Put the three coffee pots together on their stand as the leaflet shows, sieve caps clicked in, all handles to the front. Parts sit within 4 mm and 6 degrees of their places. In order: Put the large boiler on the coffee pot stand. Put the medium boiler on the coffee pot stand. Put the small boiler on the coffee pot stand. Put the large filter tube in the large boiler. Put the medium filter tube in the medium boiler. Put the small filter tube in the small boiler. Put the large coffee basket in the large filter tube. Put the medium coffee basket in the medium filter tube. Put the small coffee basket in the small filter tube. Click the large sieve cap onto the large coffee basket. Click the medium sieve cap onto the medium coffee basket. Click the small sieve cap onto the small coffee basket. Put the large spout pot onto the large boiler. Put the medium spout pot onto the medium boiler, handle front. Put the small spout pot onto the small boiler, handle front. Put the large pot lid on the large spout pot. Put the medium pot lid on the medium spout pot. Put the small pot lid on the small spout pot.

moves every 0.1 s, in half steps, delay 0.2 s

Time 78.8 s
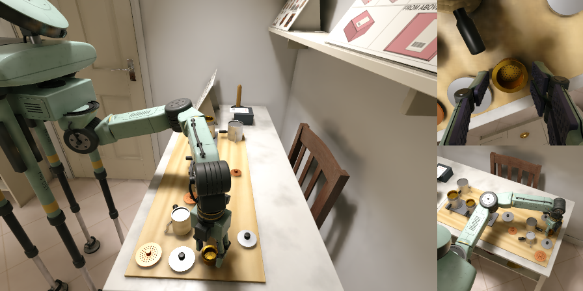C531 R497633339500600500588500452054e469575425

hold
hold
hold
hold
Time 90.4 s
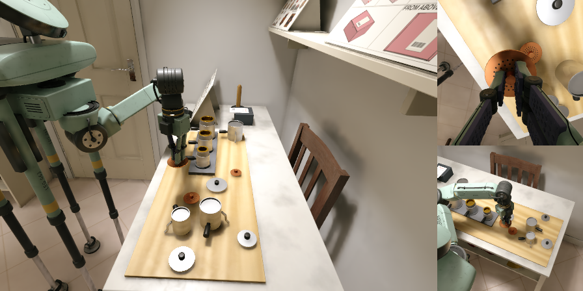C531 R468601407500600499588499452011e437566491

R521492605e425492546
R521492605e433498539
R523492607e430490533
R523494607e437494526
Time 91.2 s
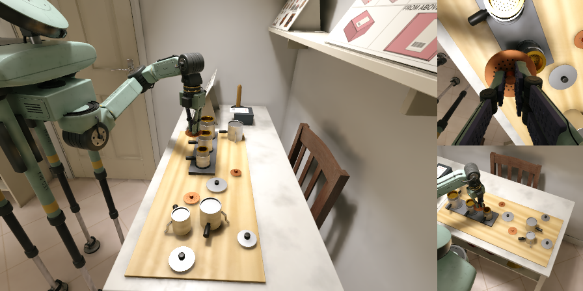C531 R477598451500600499588500452011e412566506

R523498607e480514511
R523500607e487510508
R521502605e480488501
R521506603e484486499
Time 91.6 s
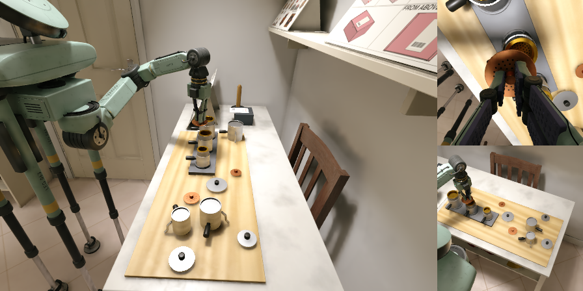C531 R482597476500600499588500452011e403566509

R520512599e493504503
R520522587e503516505
R513530557e503520507
R508534526e499516506
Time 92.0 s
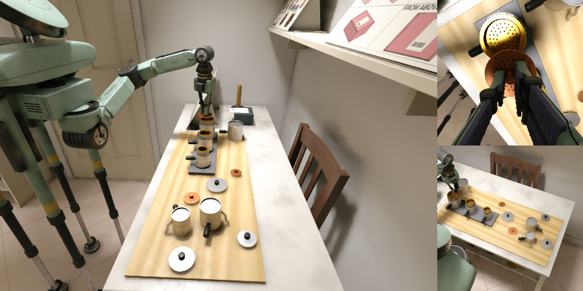C531 R486598496500600499588500452011e401565509

R503522505e497510504
R500508498
hold
hold
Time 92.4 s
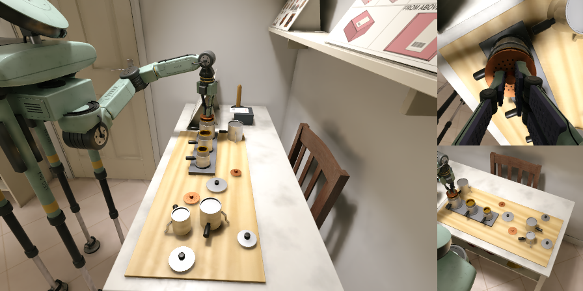C531 R488604504500600500588500452011e401568511

R502502500
R502506500
R500510500
R500510498
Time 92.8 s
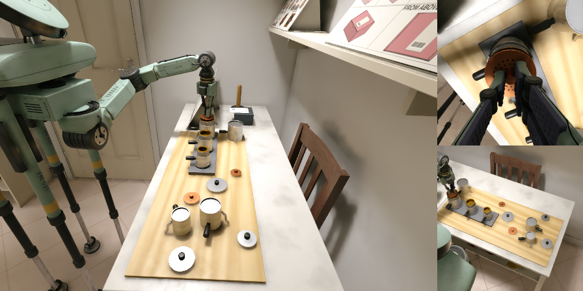C531 R488604504500600500588500452011e401569511

R500506500
R500502500
hold
hold
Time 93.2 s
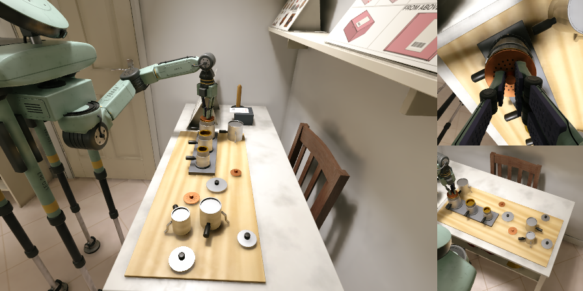C531 R488606504500600500588500452011e401570511

R500504500
R500510500
R500514500
R500516500
R500522500
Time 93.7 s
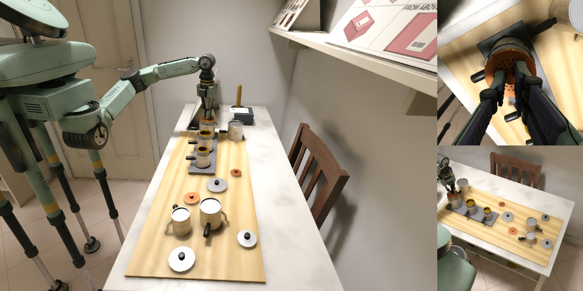C531 R488607504500600500588500452011e401571511

R500524500
hold
R500522500
R500512500
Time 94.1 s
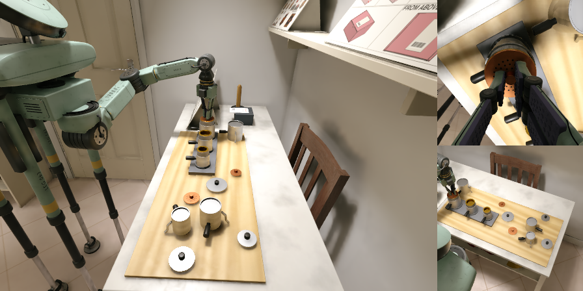C531 R488607504501600500588499452011e401571511

R500498500
R500484500e501488496
R500472498e501482494
R500478498e503484494
R500492500
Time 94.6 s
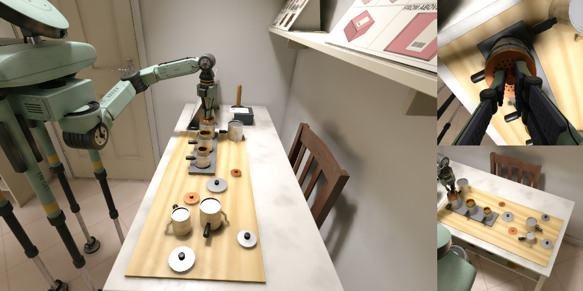C531 R488606504500600500588500452011e401570511

hold
hold
R500508500
R500520500
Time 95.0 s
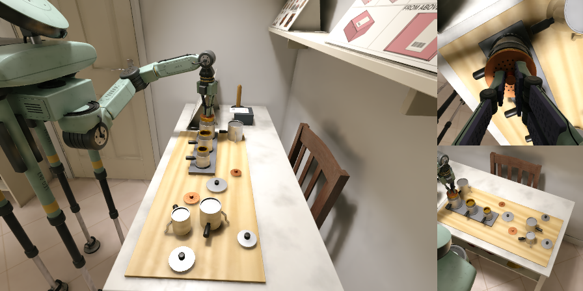C531 R488603504500600500588500452011e401568510

R500522500
R500516500500500500516
R500508500
hold
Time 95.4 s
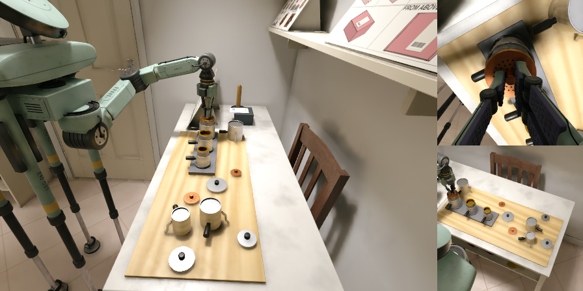C531 R488607504500600500588500452011e401570511

hold
hold
hold
hold
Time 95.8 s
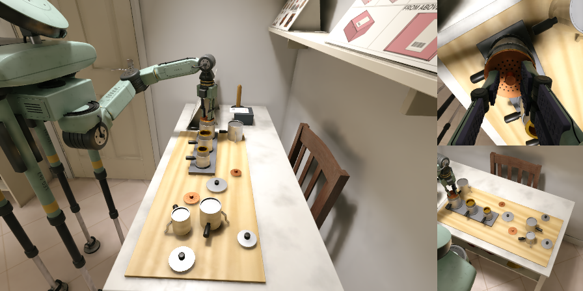C531 R488608504500600500588500452027e401571511

hold
R500476488
R497454469500500500513e504472490
R495458436e504470488
R493476410e506478491
R493494395e512486492
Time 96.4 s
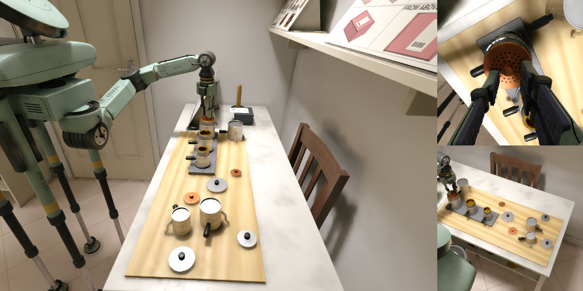C531 R488603501500600500588500452027e402568510

R491504395e516486490
R492510393e518490491
R492512393e524492490
R491516395e531492487
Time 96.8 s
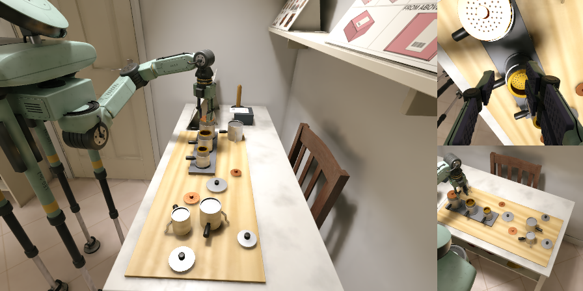C531 R486600480500600500588500452040e404564508

R492518393e535490484
R493520397e538490482
R491522395e544488477
R491522395e549494476
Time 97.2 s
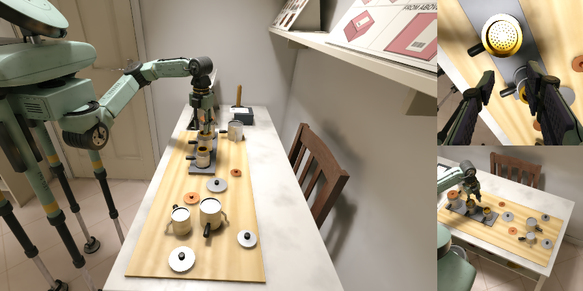C531 R484603457500600501588500452040e410561505

R491522395e565518476
R491524397
R493526397
R493526397
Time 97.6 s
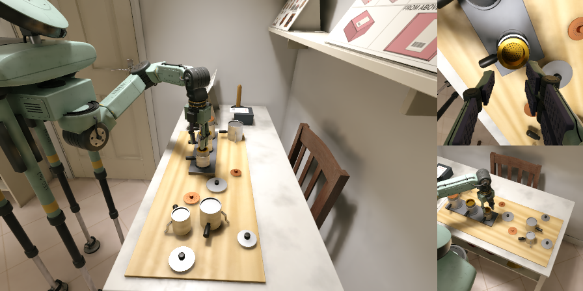C531 R482608434500600500588500452040e421561500

R493530399e573522453
R491534399e574526448
R492538405e562514446
R493542424e548510453
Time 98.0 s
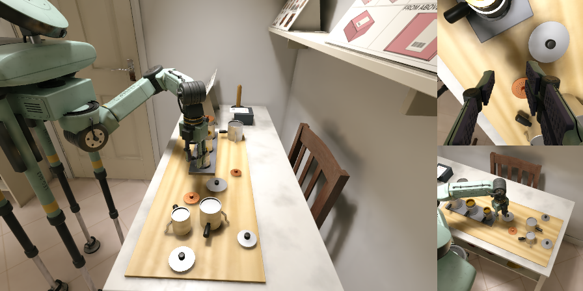C531 R480614412500600500588500452040e437563490

R497542447e534510467
R498528473
R499510492
hold
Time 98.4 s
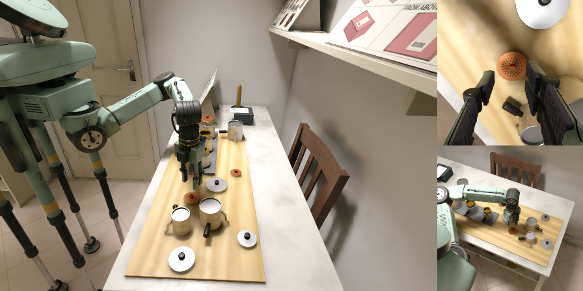C531 R479623395500600500588500452040e448566480

hold
R500526500500500500487
R500550500
R500554500
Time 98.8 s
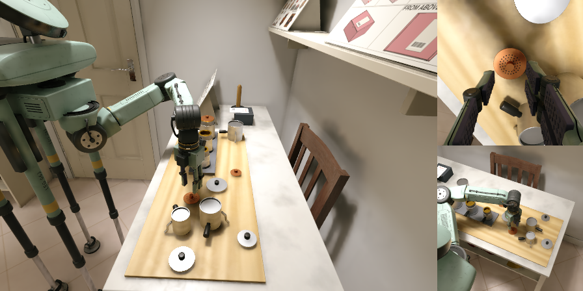C531 R478624394500600500588500452040e448566479

R500542500500500500486e504514503
R500526500
R500512500
R500504500
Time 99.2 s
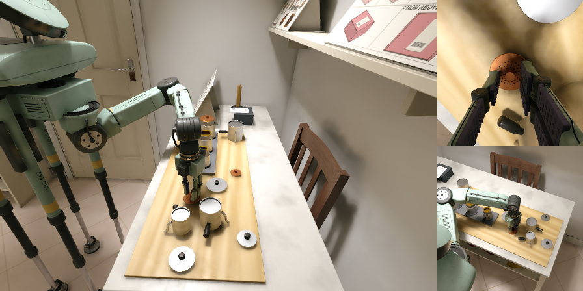C531 R479634394500600500588500452024e450571480

hold
R500500500500500500481
hold
hold
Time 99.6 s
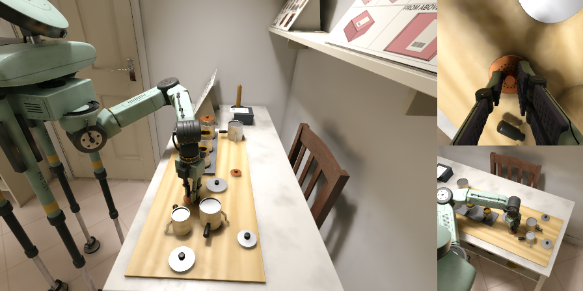C531 R478636394500600500588500452019e450572480

hold
hold
hold
hold
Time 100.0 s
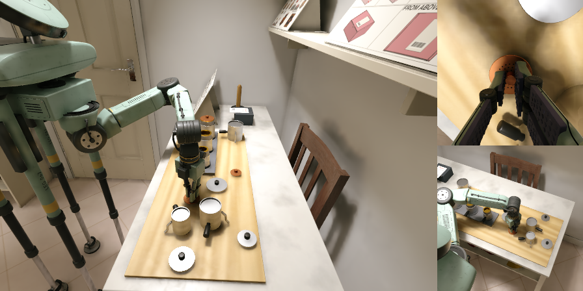C531 R478636394500600500588500452012e450572480

hold
R500474502
R501446508
R502426525e475470516
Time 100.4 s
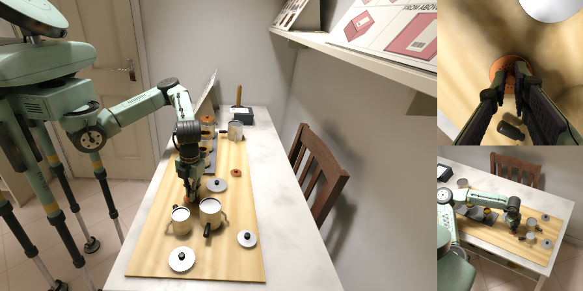C531 R478636394500600500588500452011e450572480

R505418545e463468528
R507424564e455476539
R509438577e450484542
R510448587e448494546
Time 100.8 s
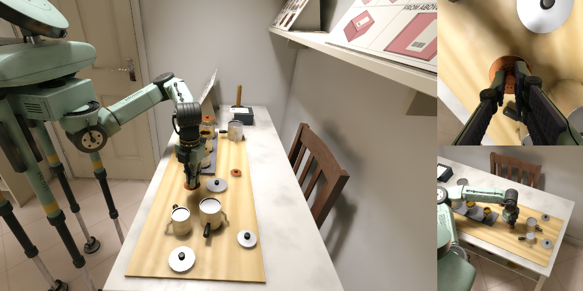C531 R479621399500600500588500452011e445566483

R507456590e448502546
R510462597500500500500e446506546
R510468599e446508542
R510474597e452508534
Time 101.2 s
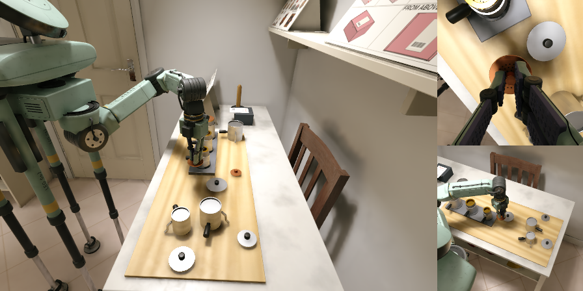C531 R481609417500600500588500452011e434565493

R510476597e454510531
R512478599e457510527
R511482601e453504525
R512488599e446482517
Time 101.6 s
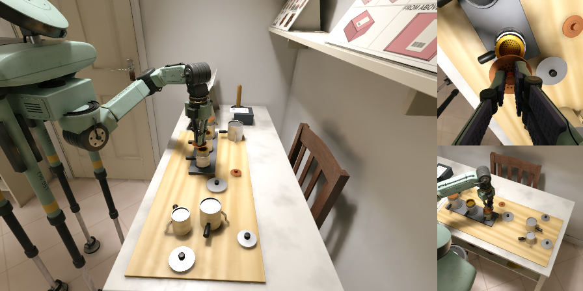C531 R483603439500600499588499452011e423567502

R510494599e449482514
R509508591e463504516
R507524576e475520516
R507534546
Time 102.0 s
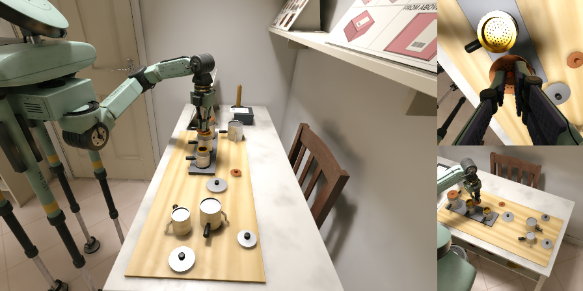C531 R485600460500600499588500452011e412566506

R503534519
R502520502
hold
hold
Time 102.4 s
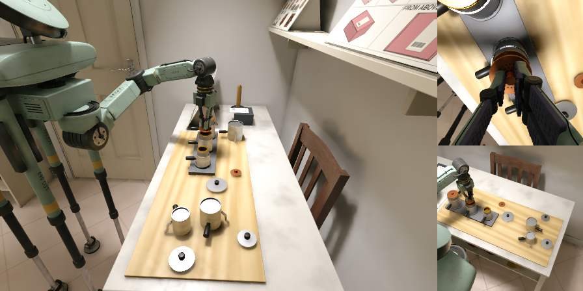C531 R487606472500600499588500452011e408570509

hold
R500506498
R500510498
R500512500
R500510500
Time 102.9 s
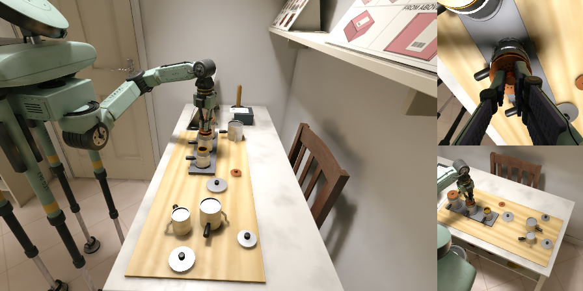C531 R487608471500600500588500452011e408571509

hold
hold
hold
R500504500
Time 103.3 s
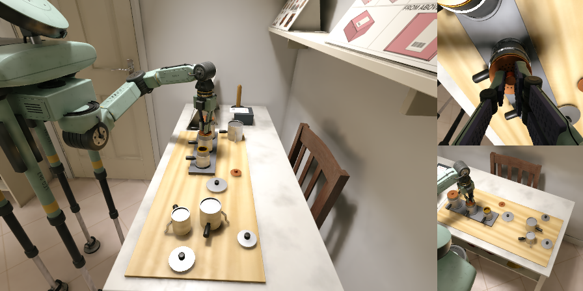C531 R487610471500600500588500452011e408572510

R500510500
R500514500
R500518500
R500522500
R500526500e495506503
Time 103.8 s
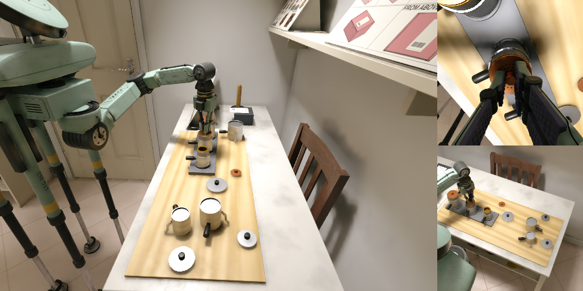C531 R487610471501600500588499452011e408573510

hold
R500524500
R500512500
R500500500
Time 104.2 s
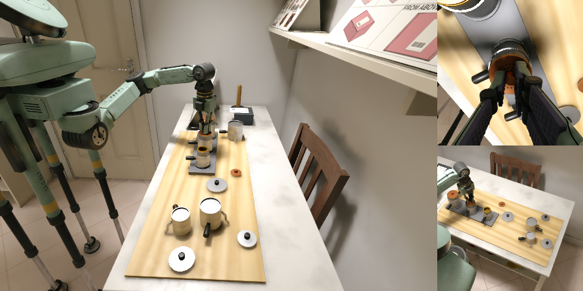C531 R487610471501600500588499452011e408572510

R500486500
R500474500
R500478500
hold
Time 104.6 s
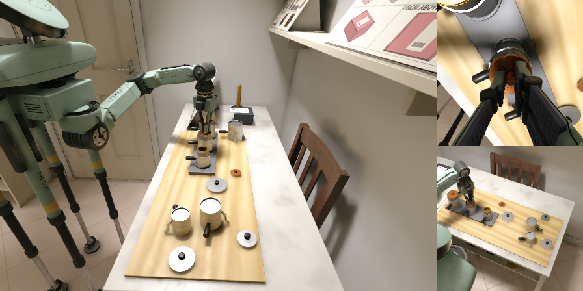C531 R487609471500600500588500452011e408572510

hold
hold
R500510500
R500520500e495506503
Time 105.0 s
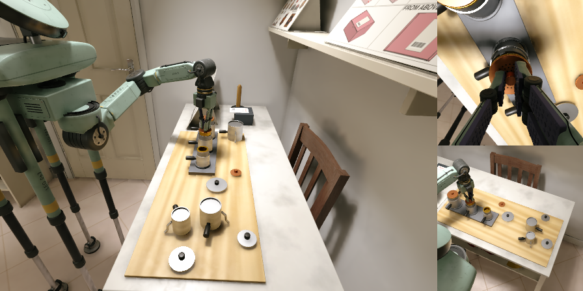C531 R487607471500600500588500452011e409571509

R500522502e495506503
R500514502500500500516e495506503
R500508500e498502502
Re498502502
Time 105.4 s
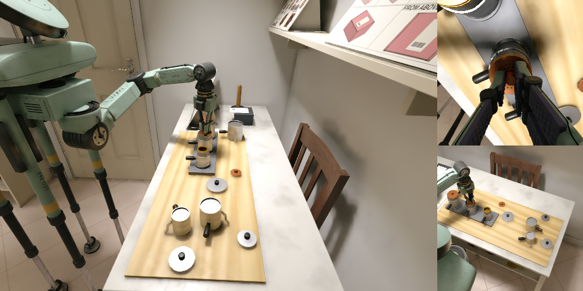C531 R487610472500600500588500452011e408572510

hold
hold
hold
hold
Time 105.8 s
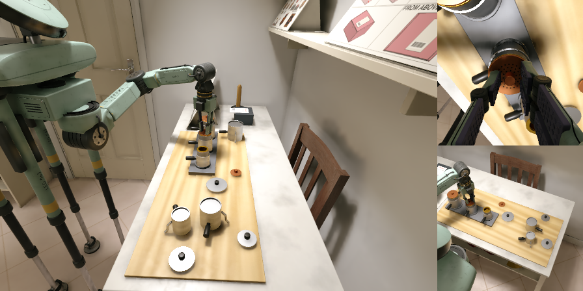C531 R487611471500600500588499452027e408572510

hold
R503476494
R511454486500500500513
R533454463e543470475
R552472442e565472464
R563494429e576482458
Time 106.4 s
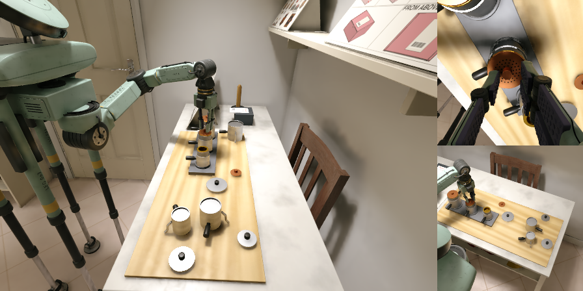C531 R489604469501600500588499452028e412568507

R563510427e574494458
R561520427e572500457
R561528429e570506457
R561536429e569508453
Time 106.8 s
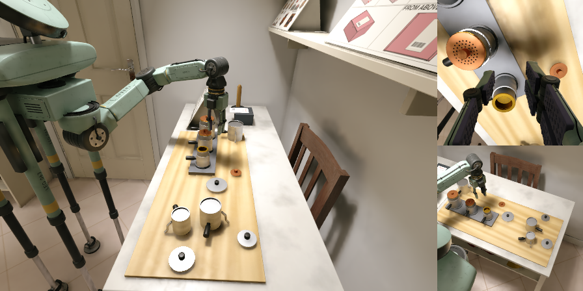C531 R500603456500600500588500452040e425566500

R558540433
R555550438
R547558447
R533562463
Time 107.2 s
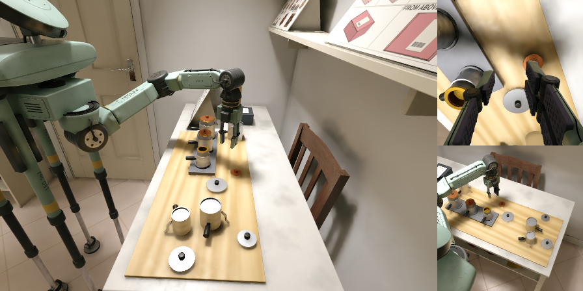C531 R513610441500600500588500452040e440568490

R520556479e518520489
R507534493e504510499
hold
hold
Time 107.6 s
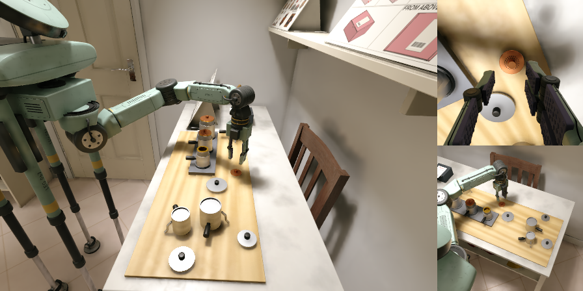C531 R521623432500600500588500452040e448574484

R500500500500500500500
R500504500500500500487
R500526500
R500548502
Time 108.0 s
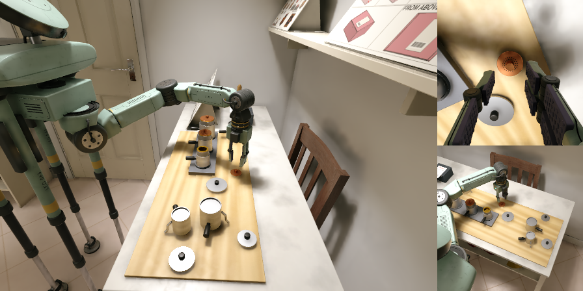C531 R521624432500600500588500452040e448575484

R500554500
R500544500500500500492
R500526500e502510502
R500512500e500498500
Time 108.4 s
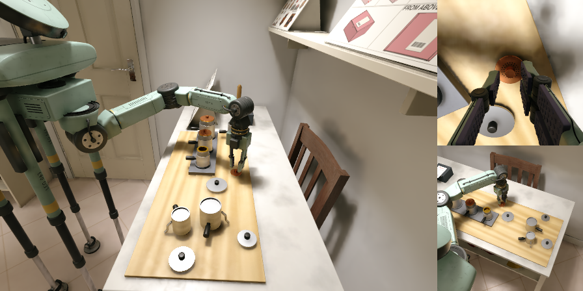C531 R521632432500600500588500452027e448579485

R500504500
hold
hold
R500500500500500500481
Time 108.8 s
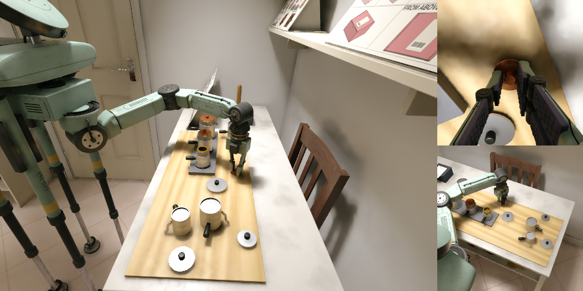C531 R521636432500600500588500452019e448580486

hold
hold
hold
hold
hold
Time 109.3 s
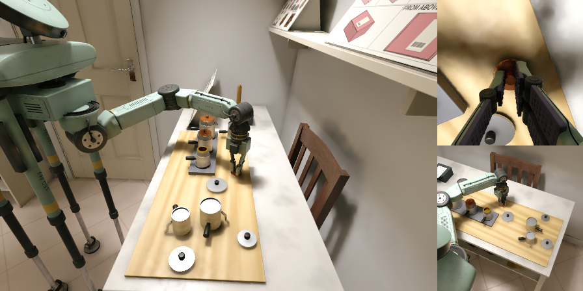C531 R521636432500600500588500452012e448580486

hold
hold
hold
hold
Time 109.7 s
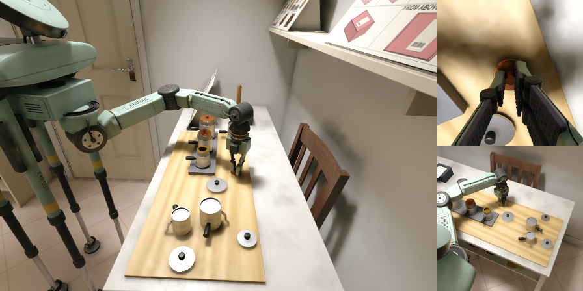C531 R521636432500600500588500452011e448580486

R498470502
R493438503
R479414507e483454503
R462406510
R440412516
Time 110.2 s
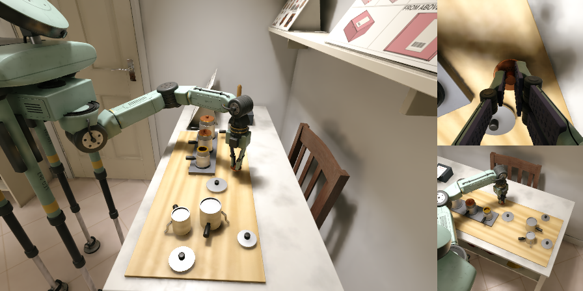C531 R520627432501600500588499452011e447578486

R424428520e448464534
R411442524e436466540
R402454526e430476545
R402476526e429492547
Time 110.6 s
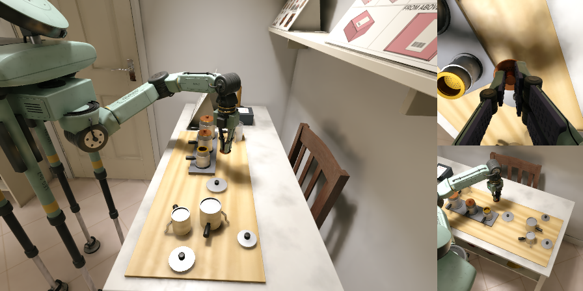C531 R506610436501600500588499452011e439568491

R415500524e436502540
R445522515e459510528
R477534506
R496526501
